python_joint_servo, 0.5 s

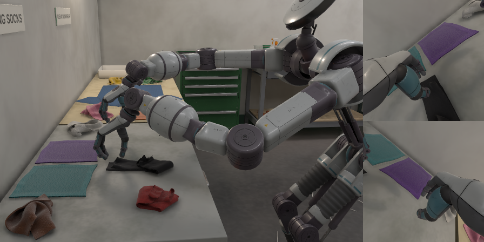R joints 115 44 -88 80 67 -55 34, 939 -254 912, 0 0 -100, 99 14 0, 46, tips 21 25 153, 30 91 155, 6 91 155. L joints 92 21 -56 78 37 -77 38, 928 47 858, -4 1 -100, -99 10 4, 44, tips 21 -26 153, 30 -90 155, 6 -90 155. Torso joints 391. Base. Camera 817 1332 1394, -12 -95 -30, -99 12 1
right.servo_j([2.012, 0.769, -1.544, 1.390, 1.165, -0.966, 0.597])
right.gripper.move(0.046)
right.move_thumb(0.021, 0.025, 0.153)
right.move_index(0.030, 0.091, 0.155)
right.move_middle(0.006, 0.091, 0.155)
left.servo_j([1.608, 0.372, -0.970, 1.357, 0.644, -1.342, 0.662])
left.gripper.move(0.044)
left.move_thumb(0.021, -0.026, 0.153)
left.move_index(0.030, -0.090, 0.155)
left.move_middle(0.006, -0.090, 0.155)
torso.move(0.391)
base.move(0.000, 0.000, 0.000)

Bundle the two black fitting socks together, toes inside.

right.move_index(0.030, 0.090, 0.155)
left.servo_j([1.568, 0.382, -0.975, 1.379, 0.621, -1.322, 0.677])
left.move_thumb(0.021, -0.025, 0.153)
left.move_index(0.030, -0.089, 0.155)
left.move_middle(0.006, -0.089, 0.155)
